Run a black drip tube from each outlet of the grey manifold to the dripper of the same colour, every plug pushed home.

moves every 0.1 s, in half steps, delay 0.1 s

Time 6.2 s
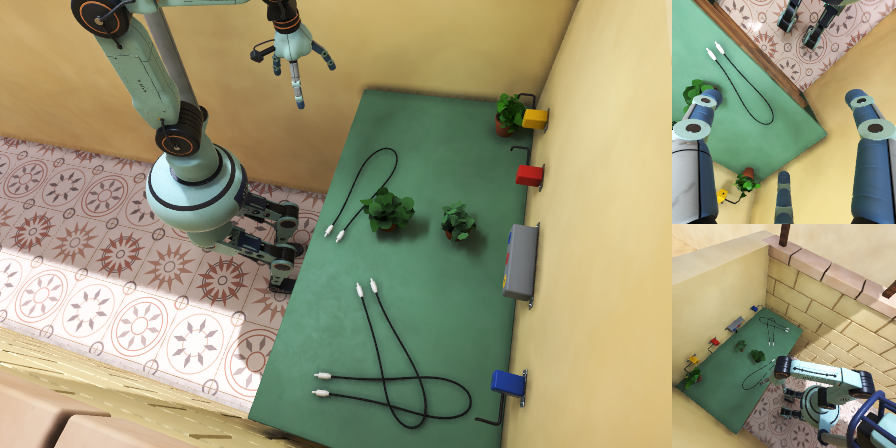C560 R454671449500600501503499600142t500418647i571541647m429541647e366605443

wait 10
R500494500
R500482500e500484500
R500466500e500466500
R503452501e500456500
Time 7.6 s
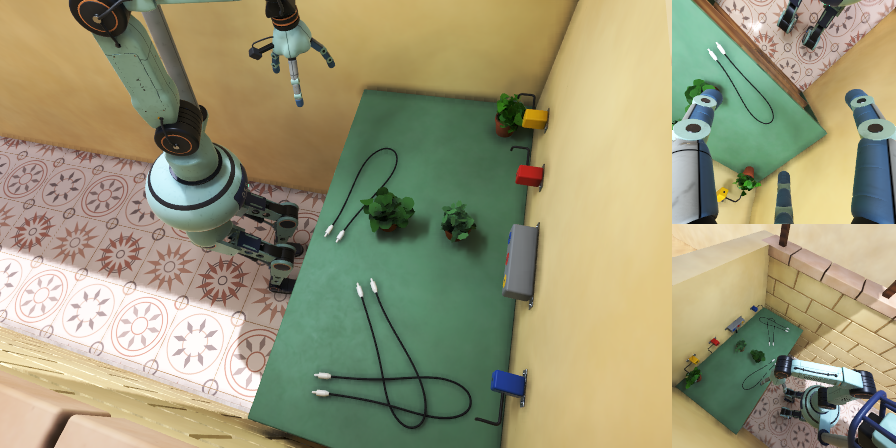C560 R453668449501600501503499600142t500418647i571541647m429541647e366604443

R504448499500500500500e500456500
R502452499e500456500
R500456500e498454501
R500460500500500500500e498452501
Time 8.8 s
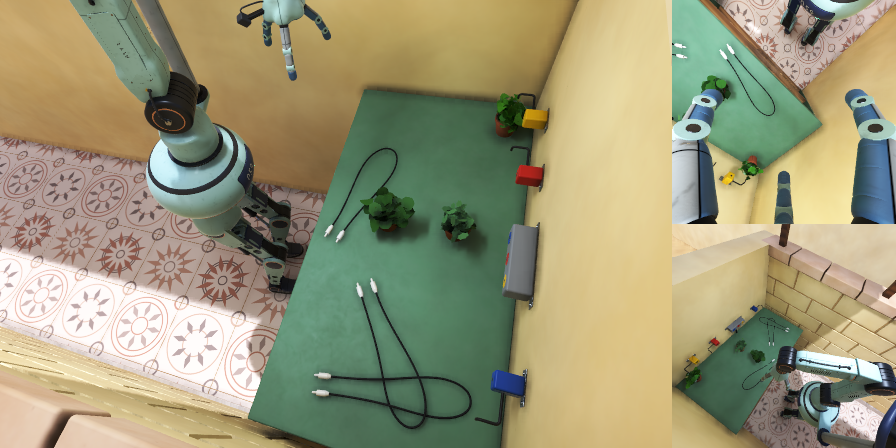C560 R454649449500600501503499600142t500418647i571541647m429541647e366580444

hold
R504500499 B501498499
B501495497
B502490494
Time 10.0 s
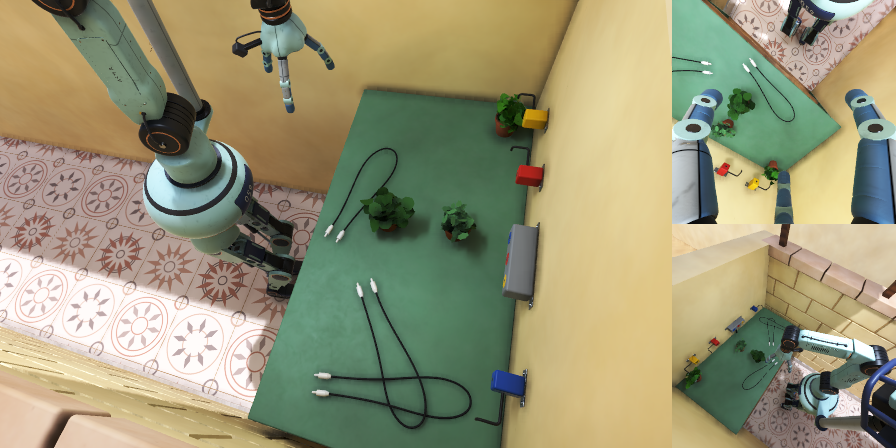C560 R456649421500600501511499599142t500418647i571541647m429541647e368580425

B506463479
B506462479
B506462479
B506463480
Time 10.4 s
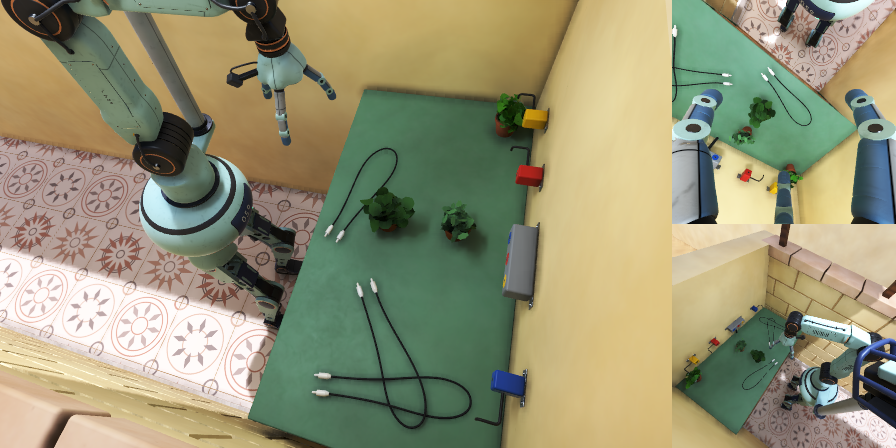C560 R456649396500600501518499598142t500418647i571541647m429541647e368580404

B505464480
B505466481
B505468482
B505471484
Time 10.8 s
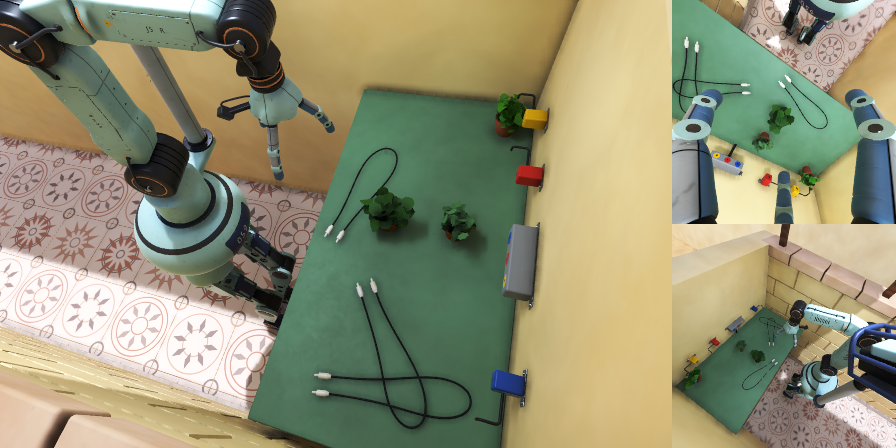C560 R455649378501600501523499597142t500418647i571541647m429541647e368580393

B504474486
B503479488
B503482490
B502487493
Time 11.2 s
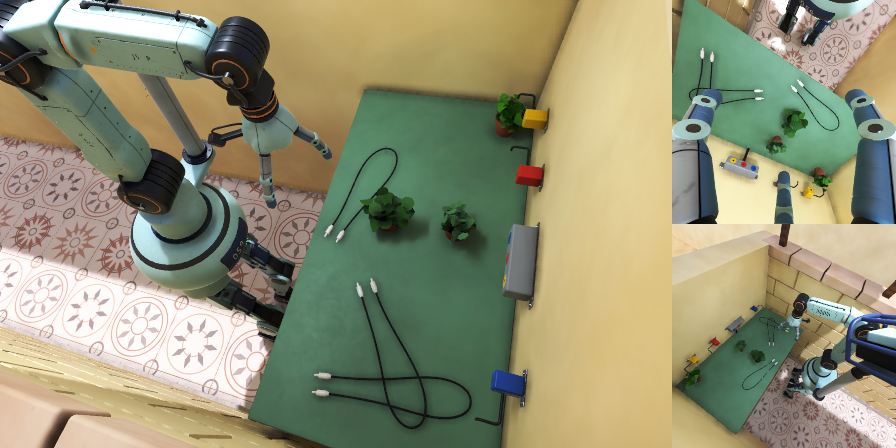C560 R453649364501600501527499596142t500418647i571541647m429541647e367580381

B501491496
B501496498
hold
hold
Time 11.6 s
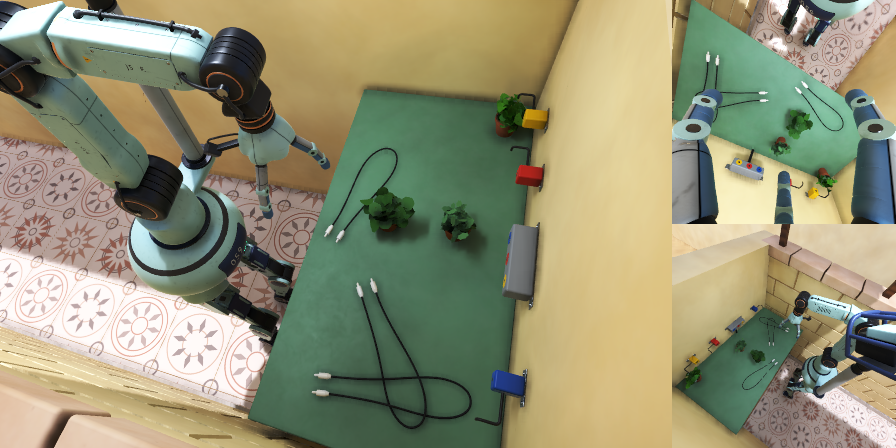C560 R453649360501600501528499596142t500418647i571541647m429541647e367580377

hold
hold
R501502487500512500500t500502500i498499500m502499500
R503506476498526501500t500512500i490494500m510494500
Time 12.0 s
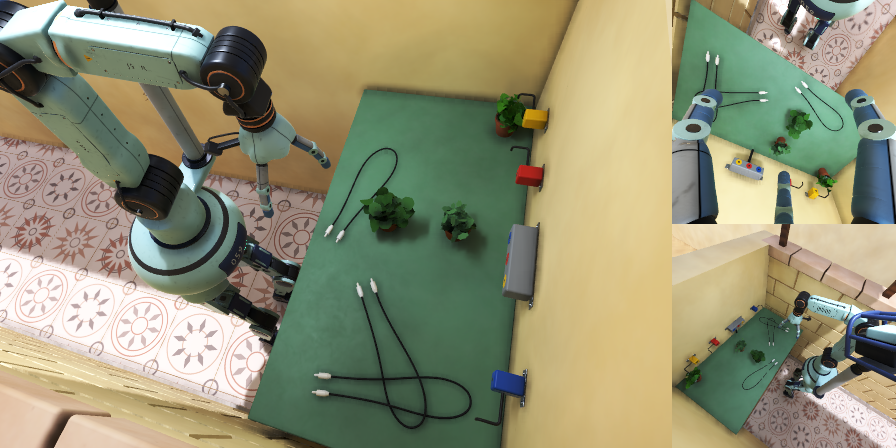C560 R453649360501600501529499596142t500418647i571541647m429541647e367580377

R504514463498540504500i490494500m510494500
R506522452496550505500t500510499i491495499m509495499
R506528449496556508500t500507499i491495499m509495499
R508534451497556509500t500505500i490495500m510495500
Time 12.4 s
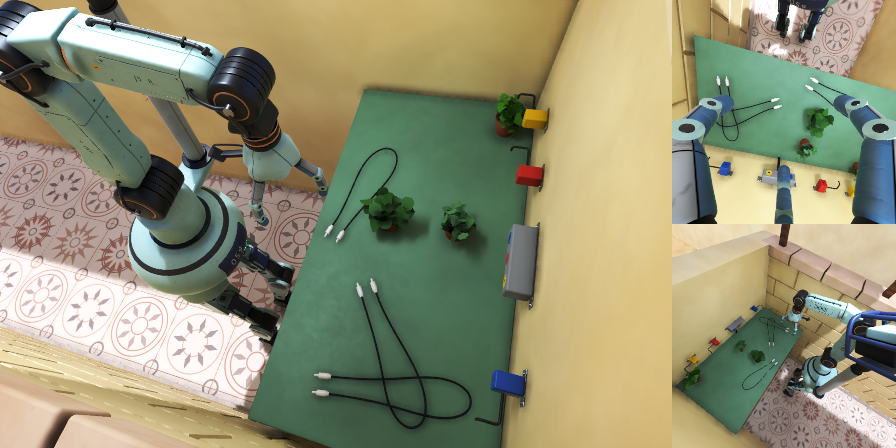C560 R454652351497600499557502582120t500432646i559534647m441534647e371580376

R506540452495556511500t500505500i489494500m511494500
R506542452495554511500t500506500i489494500m511494500
R506544452495554511500t500508500i490494500m510494500
R506548452494556512500t500509500i490494498m510494498
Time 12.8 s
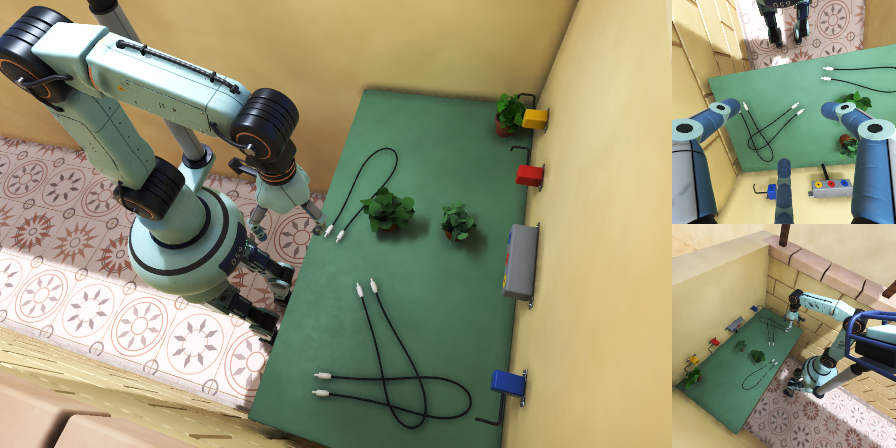C560 R455662339488599500588511547092t500441646i544526646m456526647e383582372

R507550454491554511500t500509500i490494494m510494494
R505552455491554511500t500509500i490494491m510494491
R505552455492554510500t500508500i488493488m512493488
R506554452491554511500t500512495i489494492m510494492
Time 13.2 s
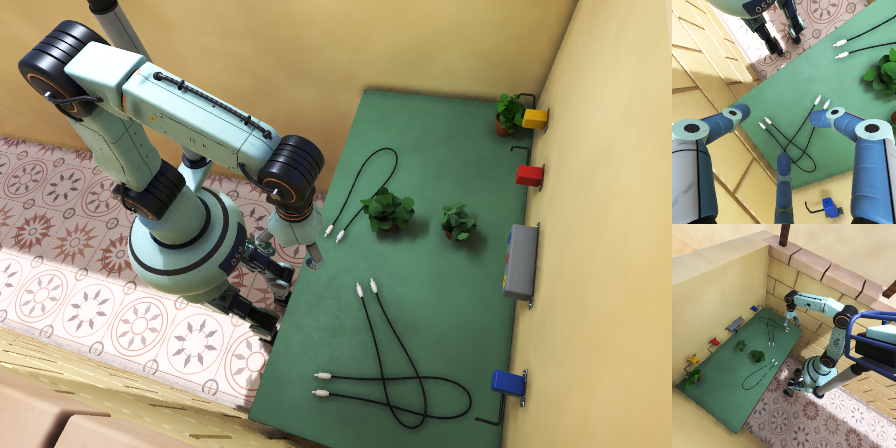C560 R456672331480598501597520512067t500451646i532519639m468519639e391585367

R506556452489554512500t500512491i491495495m509495495
R506558452488554511500t500512489i498499499m502499499
R507558454488554511500t500512491i497498500m504498500
R506560452486554512500t500509495
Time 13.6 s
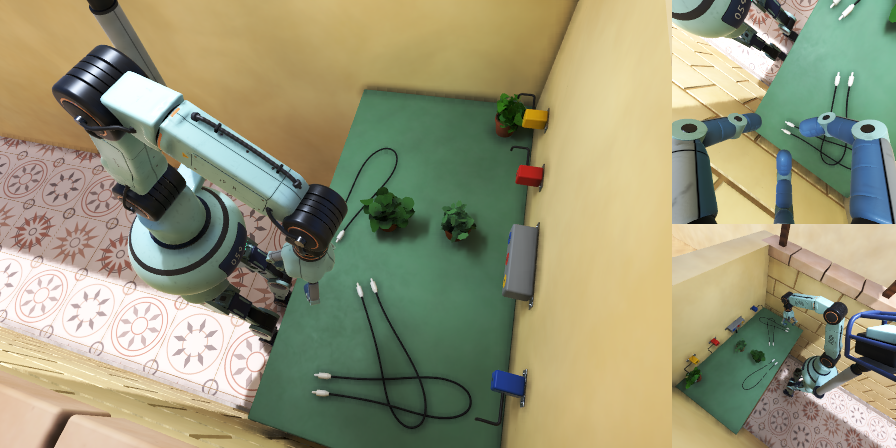C560 R457684320472596504592528471043t500466636i523514633m476514633e402590359

R505560455484552511500t500507498
R504562453482552510500t500501501i497498498m503498498
R504560453482552510500t500501499i489494493m511494493
R506562452482552510500t500502499i500500499m499500500
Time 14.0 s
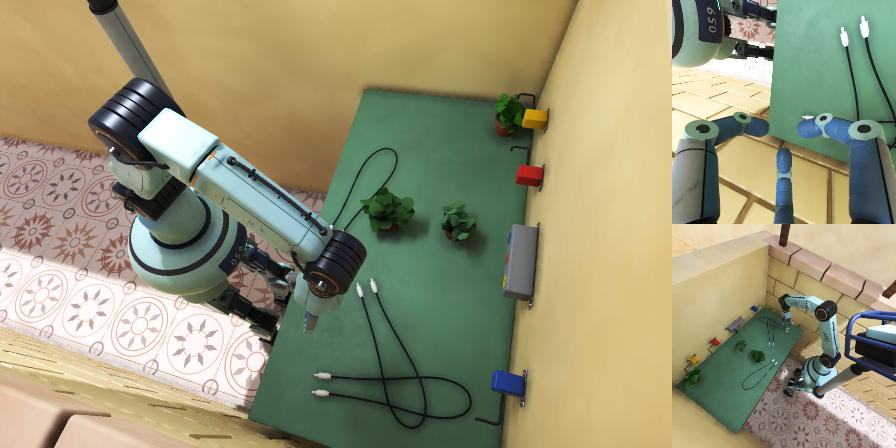C560 R458698310466594506570529435032t500473634i520512632m480512632e413598351

R506564452481552508500i503502502
R507564454478552508500m494503503
R506564452478552508500
R506564452478552508500
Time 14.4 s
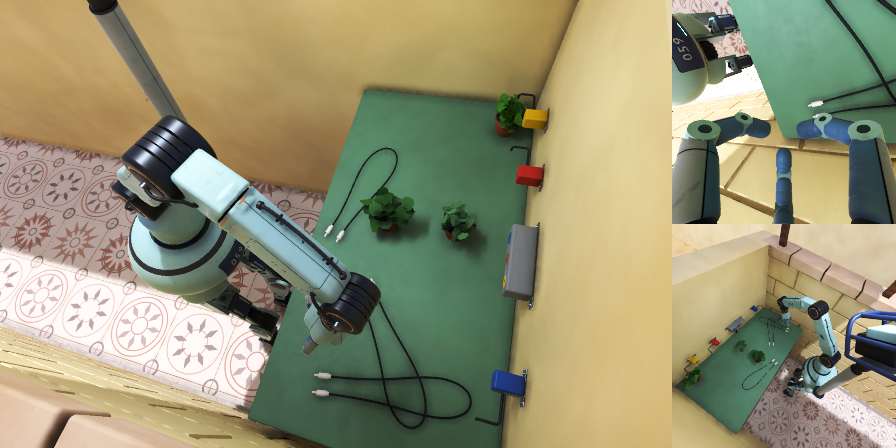C560 R459711300462592507536522409032t500476632i520512632m479512632e421608341

R504562453477552506500
R504562453476550507500
R505562455476550507500
R504562453475550505500
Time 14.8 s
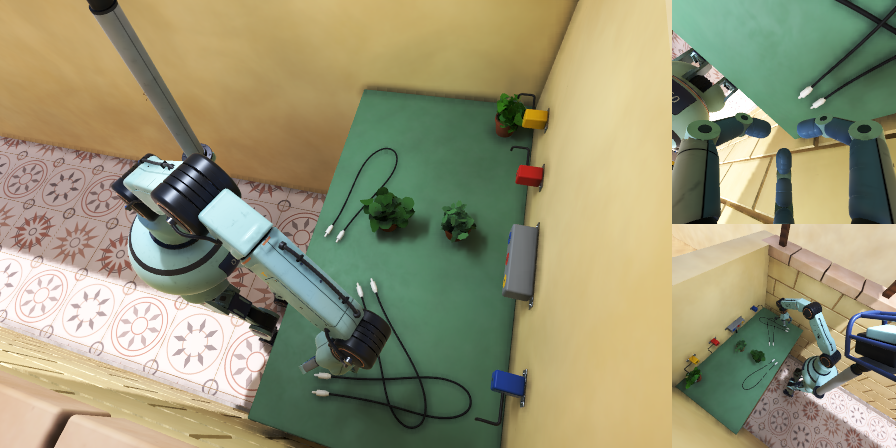C560 R460725290459591508497507400033t500476632i521512633m479512632e427620333

R504558453473550504500
R505556455474548501500
R506548459477542501500
R503538466480536502500
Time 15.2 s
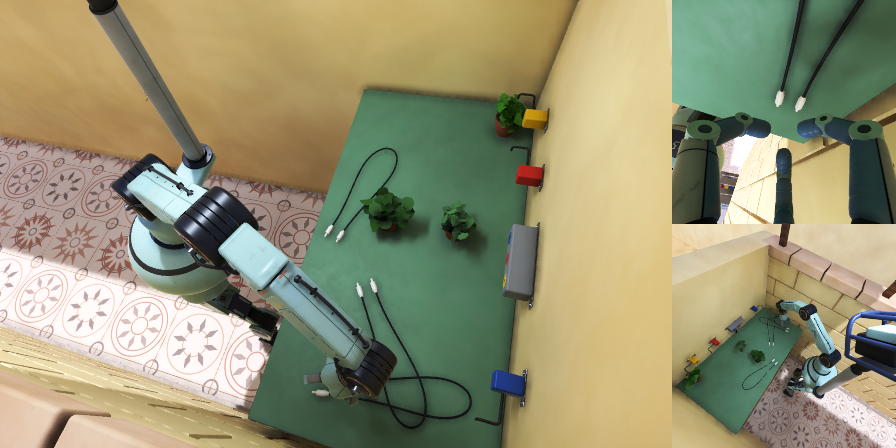C560 R461738280459591507461489408033t500476632i521512633m479512632e431633326

R503528476483528500500
R501518484487518499500
R502506492494508499500
R501502497
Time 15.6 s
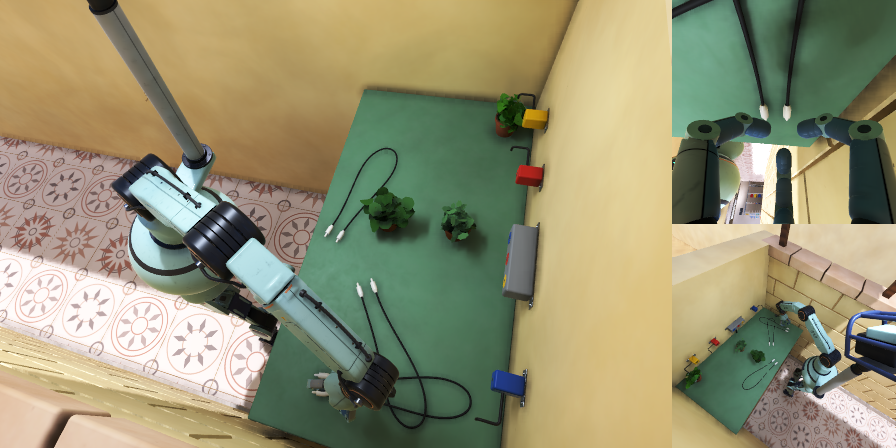C560 R462743275459591505445480419033t500476632i521512633m479512632e432639322

R500500500500500500500
hold
R500500500
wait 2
R484522499501500509500
R469546497501502519500
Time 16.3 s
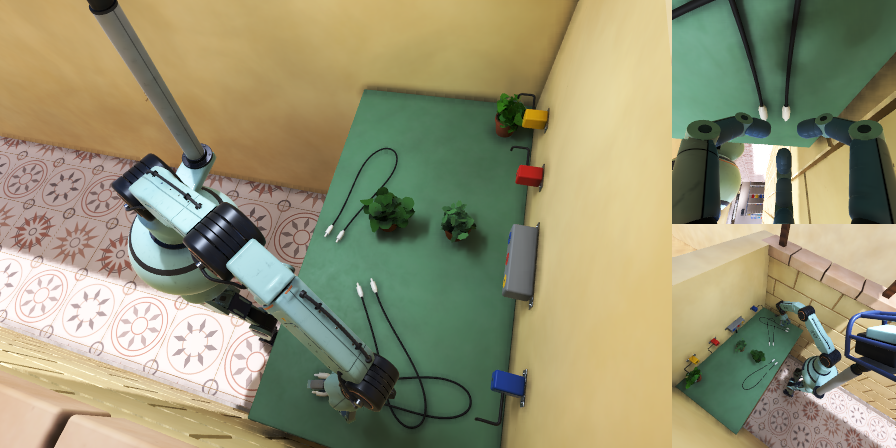C560 R462743275460591505445480419033t500476632i521512633m479512632e432640322

R463556496501502523500
R466552497503500522500
R474540498
R483530497
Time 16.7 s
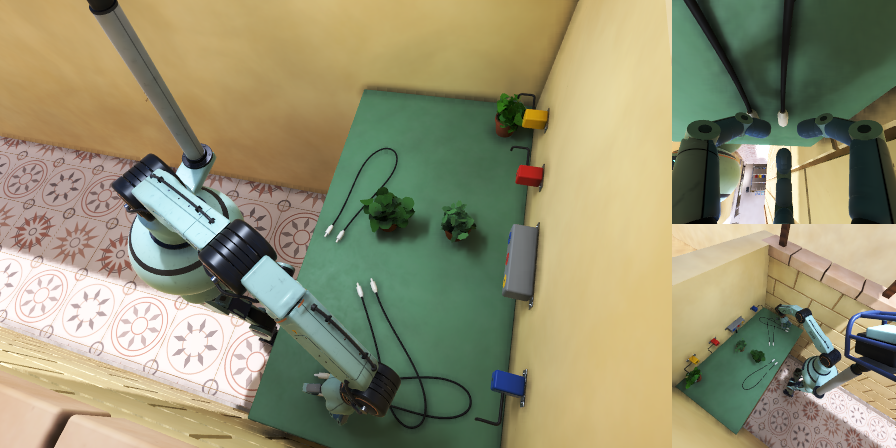C560 R454753274446584507448473419033t500476632i521512633m479512632e434651319

R490518490
R495514482
R499512488
R502508499
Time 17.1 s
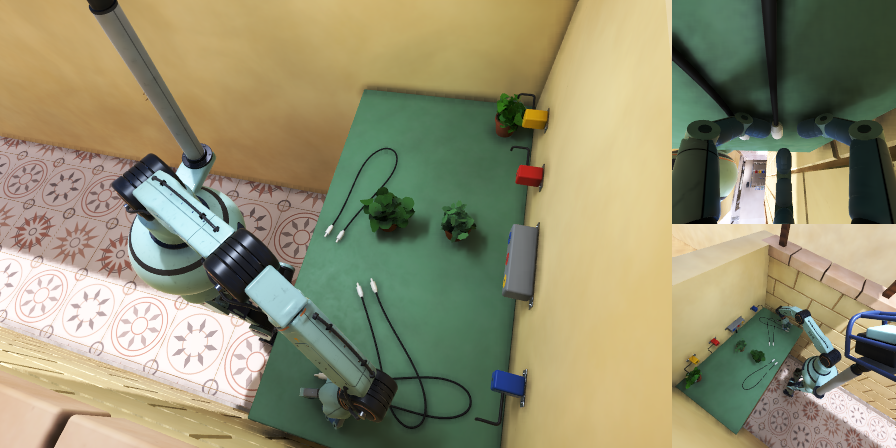C560 R451758272445583507448473419033t500476632i521512633m479512632e434656317

R502506503
Rt500499501
hold
hold
Rt500497502
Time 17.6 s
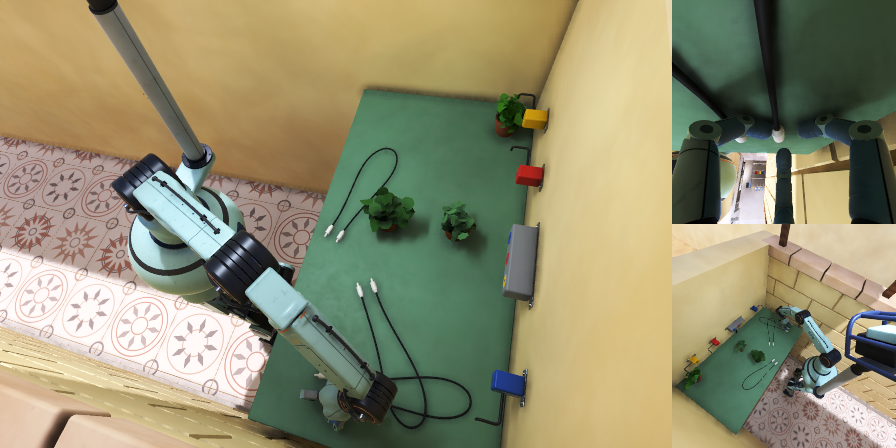C560 R452759272446584507448473419032t500477632i521513633m479512632e434656317

Ri501499500
hold
Rt500496502
R499506503t500503501i496497500m504498500
R498506508t500504500
R497508514t500505500i496498500m504498500
R497510509t500503500i496498500m504498500
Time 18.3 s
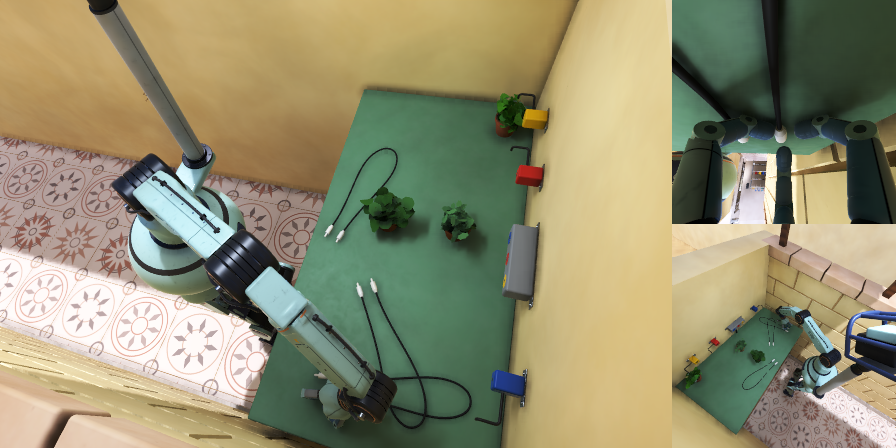C560 R452759273446584507448473419023t500482631i517510632m482510632e434655318

R498510504t500502501i496498500m504498500
R497512502t500502501i496497500m504498500
Rt500503501i496497500m504497500
R496512501t500503501i496497500m500499500
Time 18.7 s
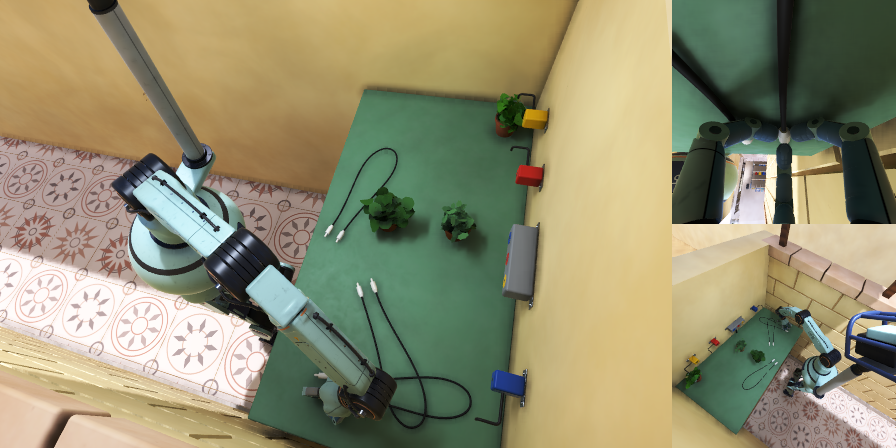C560 R452759274446584507448473419015t500485632i513508633m485509632e434655318

Rt500499500i499499499m501499499
R496512501499500503500t500501498i497498497m504498497
Ri497497497m505497497
R497504499
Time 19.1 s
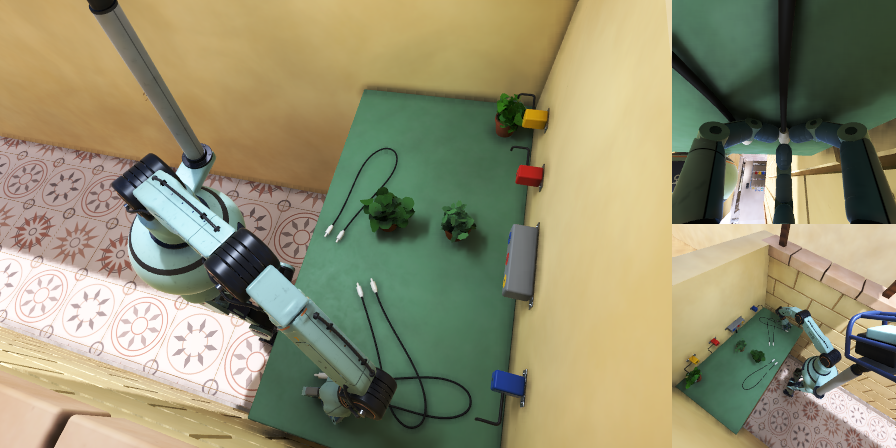C560 R452759274446584507448473419014t500485631i512508632m486508631e434655318

R497496499m503498500
R496488501m502499500
R498480501i498498498m500501501
R500474500i499498499m499501502
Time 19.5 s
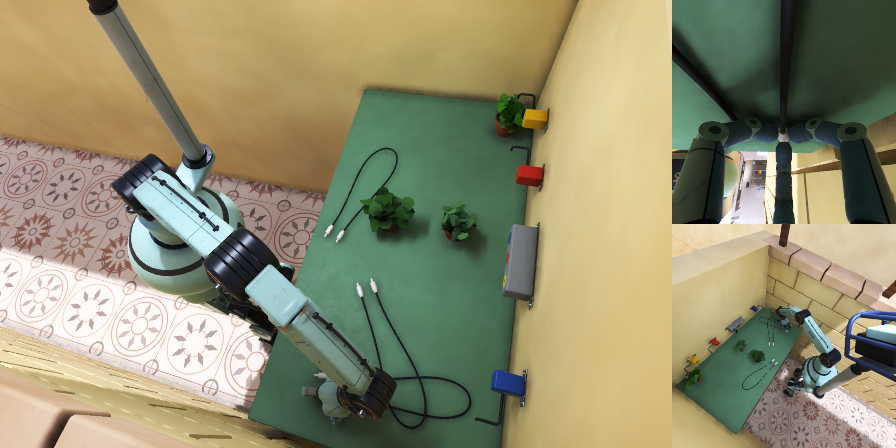C560 R451757274445583507448473419012t500485631i512507632m488507631e434653318

R500472500m498501502
R500480500
Rt500502500i498497499m501500500
hold
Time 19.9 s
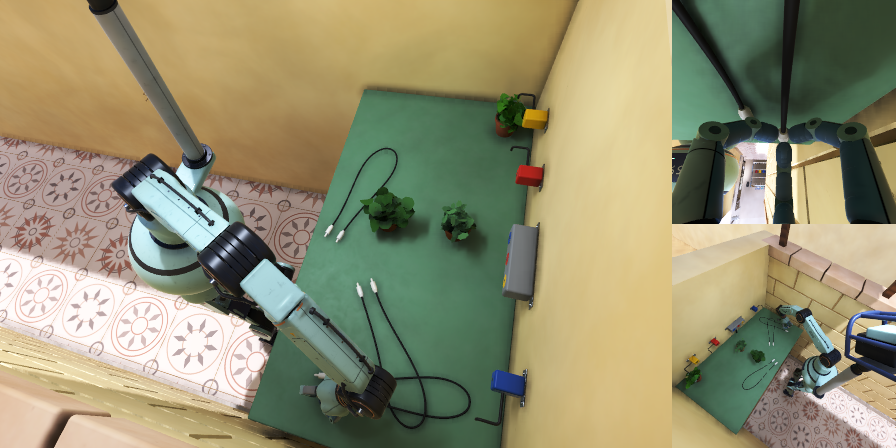C560 R451753274445583507449473419013t500485631i512507632m487507632e434650319

R500500500
hold
hold
R510484508501492497500t500503498i497496498m500499500
R522466518503484493500i497496497
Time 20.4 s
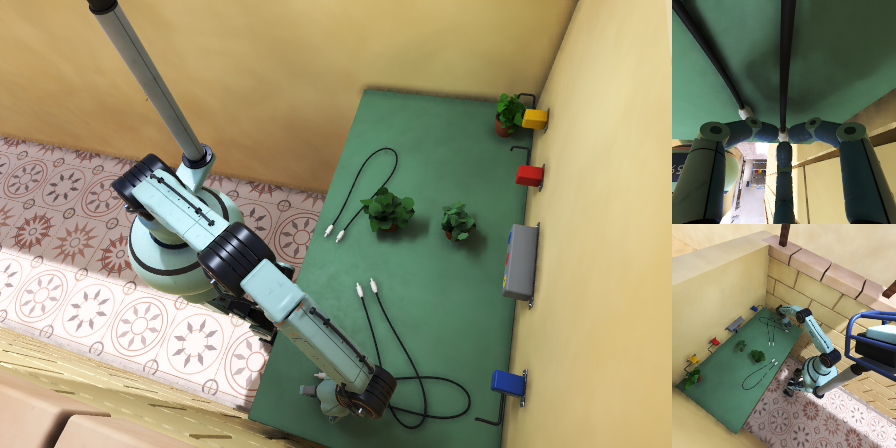C560 R452752274445584506450473418013t500485632i512507632m488507632e434649320

R538446534508472487500t500504497m501498499
R550438544510462483500
R557438548512454482500t500505497i497495497
R560444551514448481500i496495496m502499499
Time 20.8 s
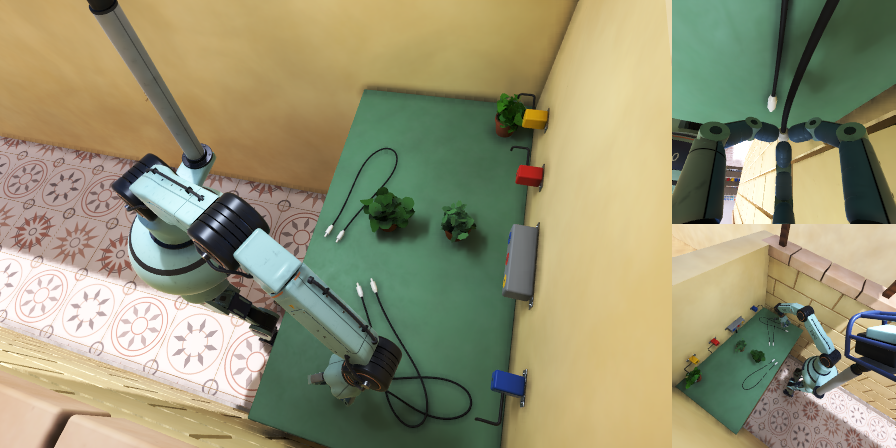C560 R462740283455589498472483406012t500485632i512507632m488506631e434634329

R557452551512446479500t500505497i495494496
R556460549511448480500t500506497
R555468547512448482500
R555474547510446483500i495494496m502499500
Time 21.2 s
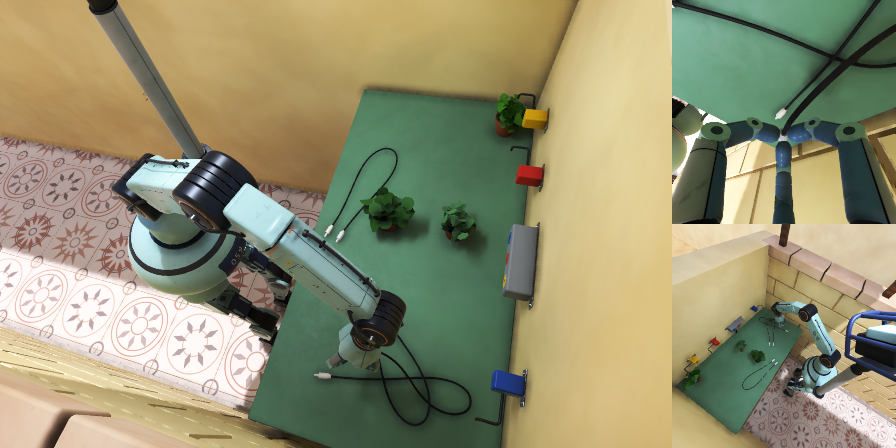C560 R475731293471595490510493401005t500490630i509503630m489506631e432622338

R555476547507444483500t500501500i496500498m505498497
R555480547507444483500t500501501i496500499m504498498
R555486547506444484500t500501503i498501503m502499502
R553490546503444483500t500502503
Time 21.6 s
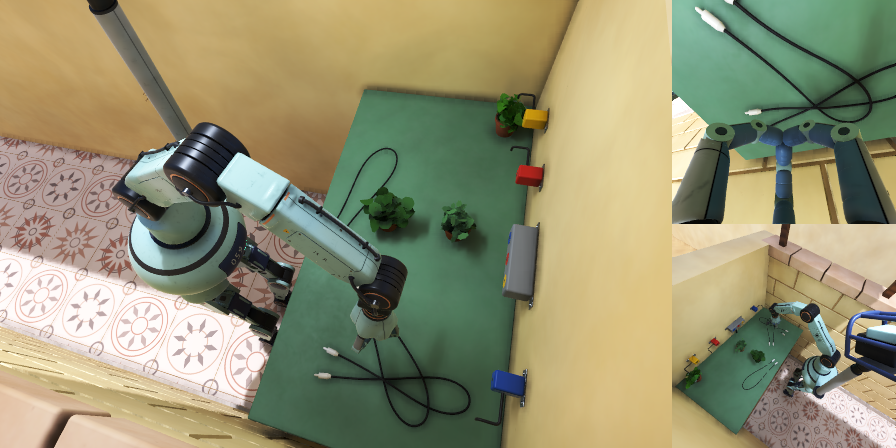C560 R486727302486598486545494411001t500491630i507503630m492504630e431617344

R555490547501444484500t500503502i498499502m502499502
R539494536500460490500t500505500i496498500m504498500
R517496515501482494500t500502499i498499499m502499499
Rt500503497i495497496m504498497
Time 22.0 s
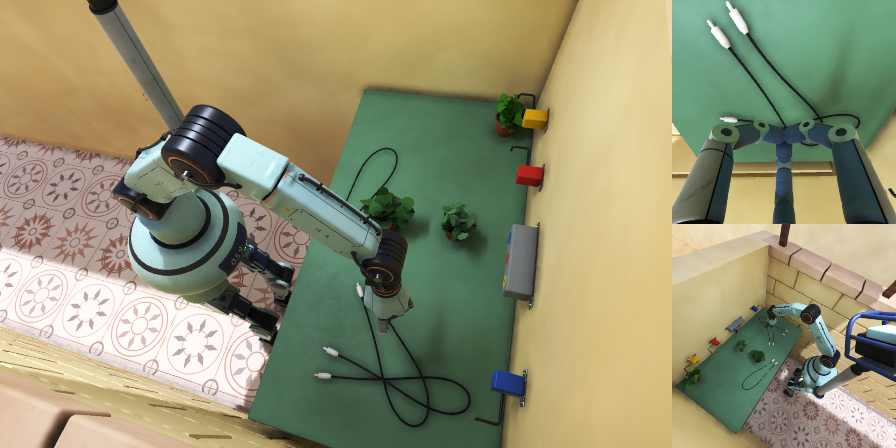C560 R496725311500599484572489431000t500493634i507504634m493504634e431613350

Rt500504497i495497496m504497497
R500502500i495497497
R500500500t500504498
R492500496501510502500t500499499i499500498m500500499
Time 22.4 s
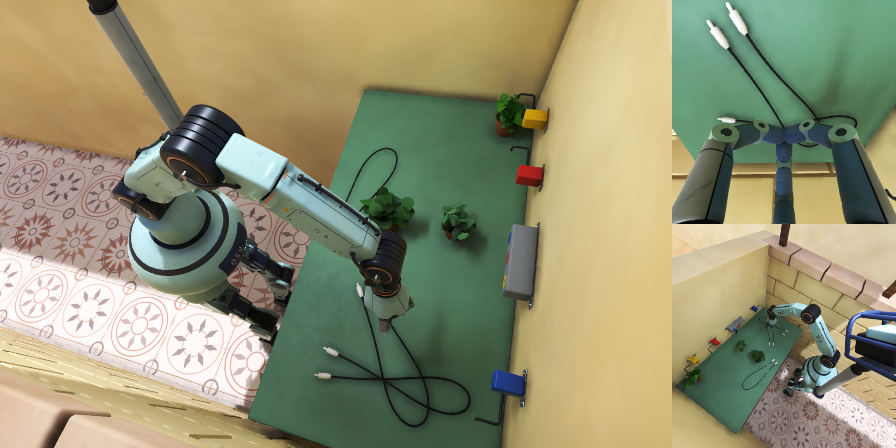C560 R496725311500599485572489431000t500493634i507504634m494504633e430613350

R482502491501522502500t500490501i507504499m492504500
R471506486502536503500t500484500i513508499m487508499
R464510483503548505500t500486500i513508500m487507500
R463514482503552508500t500492499
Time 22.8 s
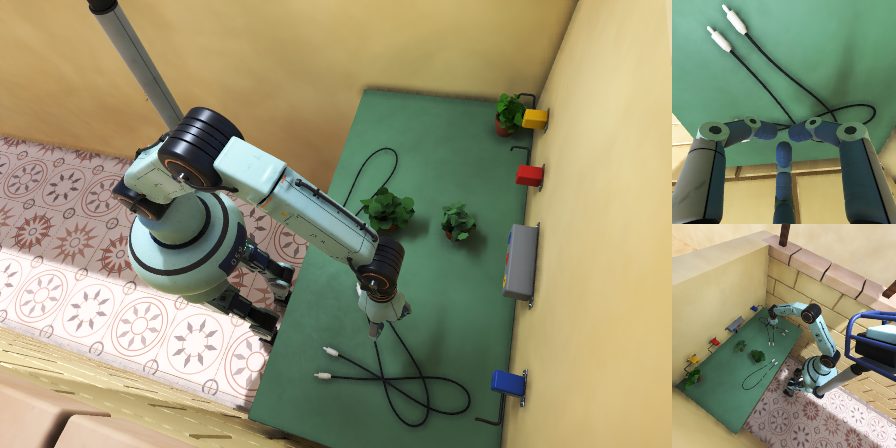C560 R491726308495599487556492418020t500480634i515509632m485509632e430613349

R464514483503554508500
R464516483501554509500
R465518485501554509500
R468520486500552510500
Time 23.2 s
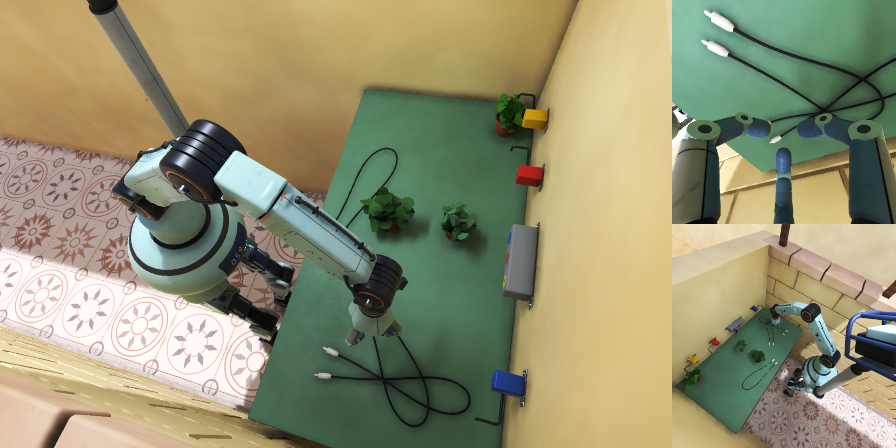C560 R483729305485599493520496402032t500475633i521512633m479512633e430616345

R469520483500552510500
R467522484498552511500
R467522484496552512500
R468522486496552512500
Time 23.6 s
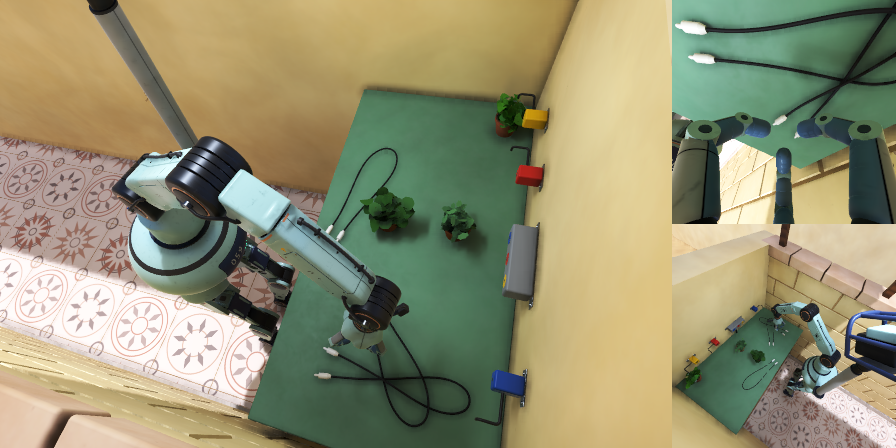C560 R476734302476597500480495402033t500475633i521512633m479512633e431620340

R470524484496552512500
R470526484496552515500
R470528484496550515500
R474528487495544513500
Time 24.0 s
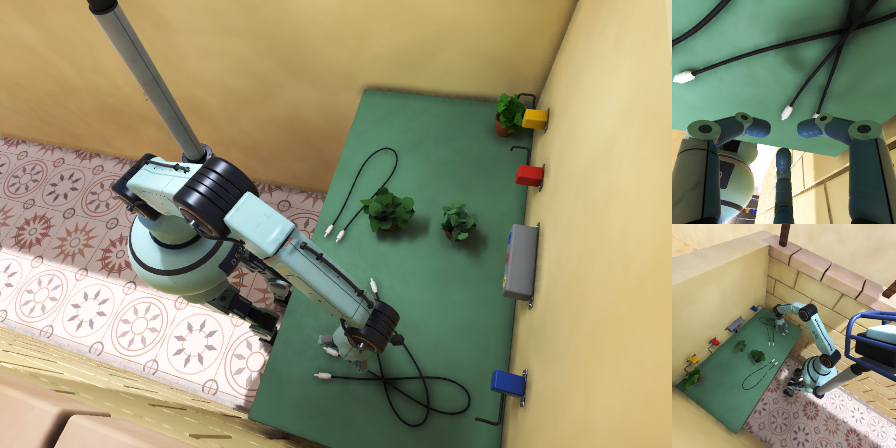C560 R469739299468594508445489417033t500475633i521512633m479512633e432626335

R476526490495538513500
R483520493497528509500
R488516494497520507500
R495510496498510504500
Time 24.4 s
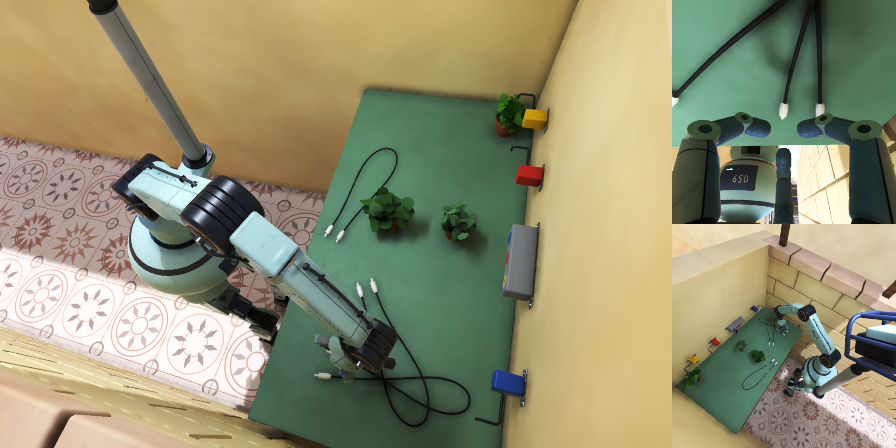C560 R464744296463592515427481434033t500475633i521512633m479512633e433632330

hold
R500500500500500500500
hold
hold
R492520506503504508500
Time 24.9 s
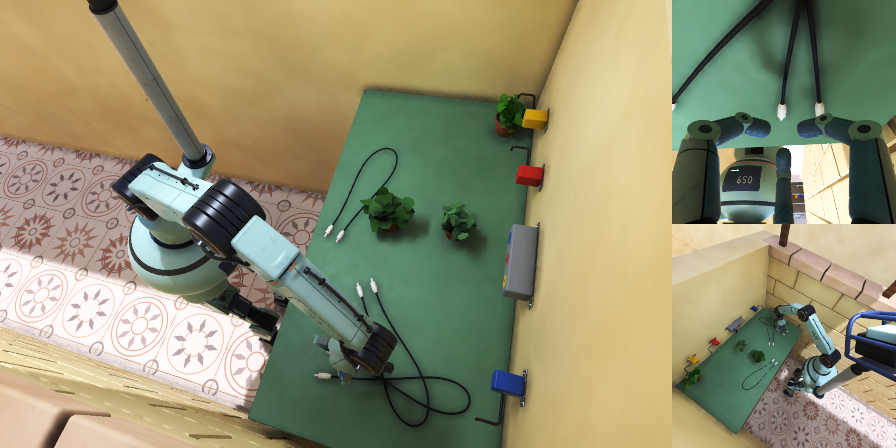C560 R464745296462591515425480437033t500475633i521512633m479512633e433633329

R482538512507508517500
R477548513510510522500
R481546511509508520500
R484538509505506511500
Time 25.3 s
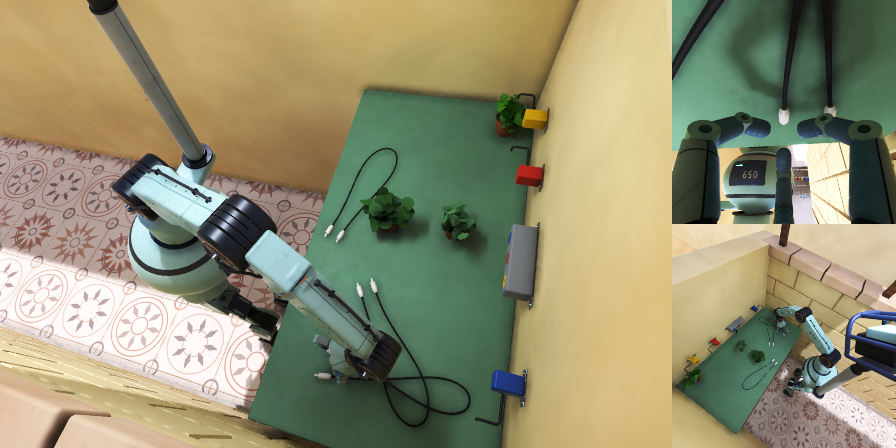C560 R460753299452585522425474440033t500475633i521512633m479512633e436641327

R488528508502502503500
R493524505
R498520501
hold
